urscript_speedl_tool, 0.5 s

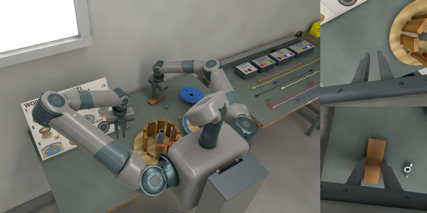R 75 1252 1368, 0 100 0, 74 0 -68, 41. L -115 1090 903, 0 100 0, 95 0 30, 22. Base. Camera 2115, 5 69 72, 100 -8 0

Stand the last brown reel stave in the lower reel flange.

speedl(in_tool([-0.031, 0.020, -0.071, -0.01, -0.14, 0.00]), a=5) # right
rq_move(196) # right
speedl(in_tool([0.054, 0.065, -0.013, -0.29, 0.10, -0.21]), a=5) # left
rq_move(212) # left
set_base([0.000, 0.000, 0.000])
